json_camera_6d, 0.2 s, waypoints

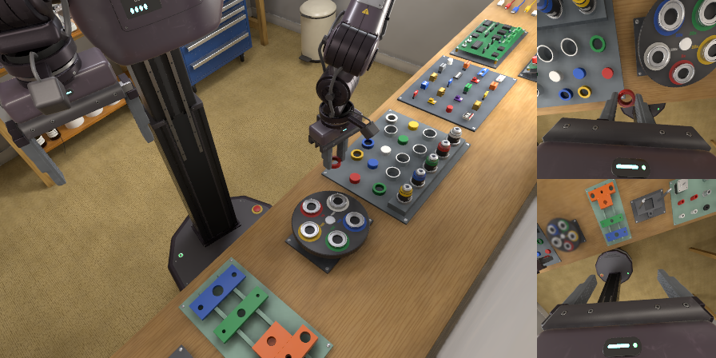R -215 -35 483, 10 64 76, -83 48 -29, 110. L 152 -45 857, 10 65 76, -82 49 -31, 30. Base. Camera 1581, -10 -64 -76
{"right": {"position": [-0.215, -0.035, 0.483], "rotation": [0.550, 0.602, -0.578, -0.829, 0.477, -0.292], "gripper": 0.110}, "left": {"position": [0.152, -0.045, 0.857], "rotation": [0.569, 0.586, -0.577, -0.816, 0.490, -0.306], "gripper": 0.030}, "base": [0.000, 0.000, 0.000]}

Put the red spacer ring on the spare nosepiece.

{"right": {"position": [-0.216, -0.034, 0.482], "rotation": [0.550, 0.603, -0.578, -0.829, 0.477, -0.291], "gripper": 0.110}, "left": {"position": [0.130, -0.040, 0.813], "rotation": [0.562, 0.596, -0.573, -0.821, 0.487, -0.299], "gripper": 0.000}, "base": [0.000, 0.000, 0.000]}
